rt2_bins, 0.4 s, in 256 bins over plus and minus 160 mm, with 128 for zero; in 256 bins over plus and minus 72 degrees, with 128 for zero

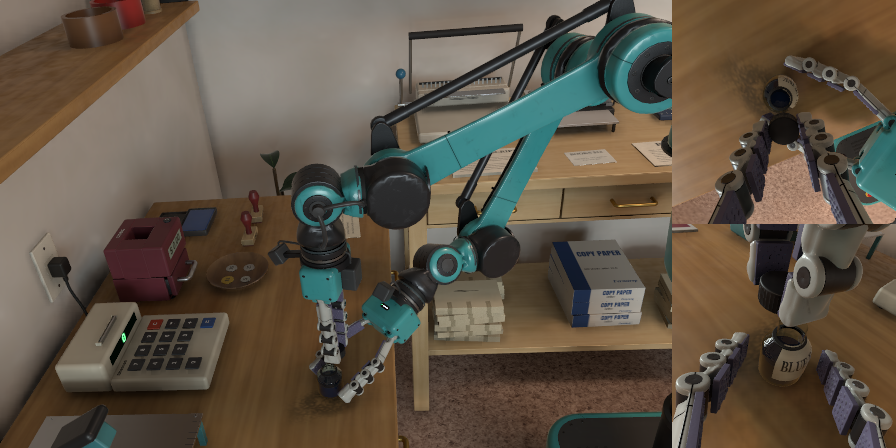R 763 244 23, 69 58 -42, 64 -76 0, 66. L 754 253 103, 0 0 -100, -24 -97 0, 26. Camera 660 931 724, 9 -85 -52, -99 -5 -9

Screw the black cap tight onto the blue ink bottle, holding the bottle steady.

0 129 129 128 128 128 128 110 128 128 128 128 128 128 254
